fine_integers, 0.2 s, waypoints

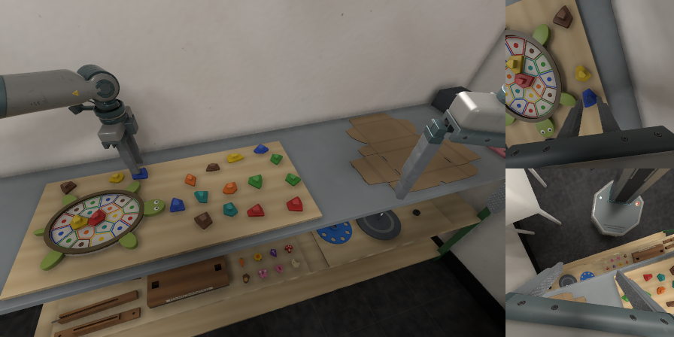R 440 -242 263, 0 0 -100, 0 100 0, 128. L 585 470 57, -1 -1 -100, 95 30 -1, 34. Base. Camera 135 17 572, 69 14 -71, 20 -98 0
43955,-24183,26252,-1,-31397,29,12800,58480,47024,5698,-18551,-25329,124,3377,0,0,0

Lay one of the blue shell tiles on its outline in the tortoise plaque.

43887,-24161,26285,-4,-31405,15,12800,58722,47025,5427,-18515,-25414,34,3377,-80,17,-1
